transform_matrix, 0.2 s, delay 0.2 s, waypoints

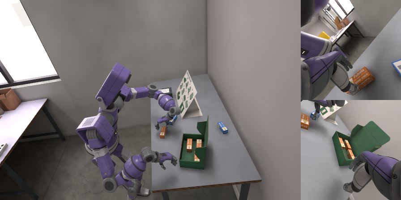R 452 -147 130, 13 -5 -99, 70 72 5, 48, tips 15 15 124, 21 78 125, 4 78 125, -12 80 122. L 321 246 69, -11 -14 -98, 99 0 -11, 53, tips 15 -13 125, 21 -81 126, 4 -81 126, -12 -81 122. Base. Camera 724 -889 1226, -31 76 -58, 95 25 -17
right matrix: -0.707 0.695 0.132 0.452 0.695 0.717 -0.054 -0.147 -0.132 0.053 -0.990 0.130; gripper: 0.048; thumb: 0.015 0.015 0.124; index: 0.021 0.078 0.125; middle: 0.004 0.078 0.125; ring: -0.012 0.080 0.122
left matrix: -0.015 0.994 -0.107 0.321 0.991 0.000 -0.136 0.246 -0.135 -0.108 -0.985 0.069; gripper: 0.053; thumb: 0.015 -0.013 0.125; index: 0.021 -0.081 0.126; middle: 0.004 -0.081 0.126; ring: -0.012 -0.081 0.122
base: 0.000 0.000 0.000

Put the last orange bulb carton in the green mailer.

right gripper: 0.049; middle: 0.004 0.079 0.125
left matrix: -0.015 0.994 -0.104 0.322 0.991 0.001 -0.136 0.244 -0.136 -0.105 -0.985 0.044; gripper: 0.061; thumb: 0.015 -0.009 0.125; index: 0.021 -0.085 0.126; middle: 0.004 -0.084 0.126; ring: -0.012 -0.085 0.122
